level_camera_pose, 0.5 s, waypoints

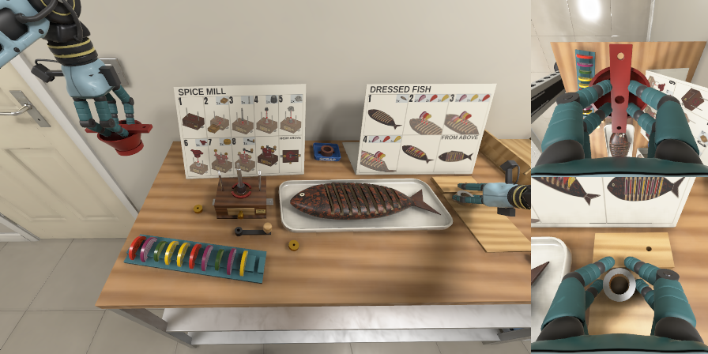R 632 515 432, -2 71 71, 100 0 2, 12, tips 19 -14 131, 19 14 131, -19 30 132, -19 -30 132. L -321 260 401, 0 100 0, 0 0 100, 16, tips 18 17 131, 19 -16 130, -19 -16 130, -19 16 130. Base. Head 0 46. Camera 554, 0 72 69, 100 0 0
R658629358498571571600500502012t500500500i500500500m500500500r500500500 L420565350500600500500500600016t500500500i500500500m500500500r500500500 B500500500 E500500

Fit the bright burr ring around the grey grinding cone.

R658626358498571571600500502011m500482497r500517498 L420565350500600500500500600002t500467482i501547455m501548456r501452457
